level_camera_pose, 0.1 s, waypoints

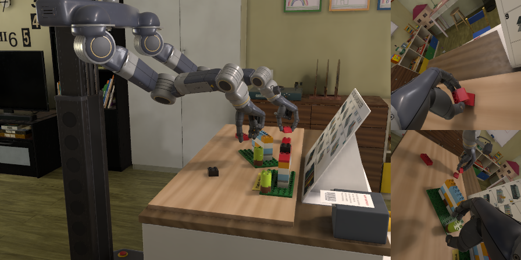R 169 337 1258, -1 100 1, 70 0 71, 43, tips 15 17 124, 23 75 125, 6 75 125, -10 41 65, -22 40 59. L 369 377 1540, -1 100 1, -99 -1 -16, 27, tips 15 -24 124, 24 -66 125, 6 -66 126, -10 -40 58, -21 -40 53. Base. Camera 456, 0 24 97, 100 1 0
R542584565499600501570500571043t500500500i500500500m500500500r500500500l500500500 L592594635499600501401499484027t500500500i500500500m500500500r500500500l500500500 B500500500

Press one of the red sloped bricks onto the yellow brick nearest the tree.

R535587560499600501552500586043t500499500r500499501 L585589620499600500401499484013t501486497i499508498m500507498r500499499l500499499
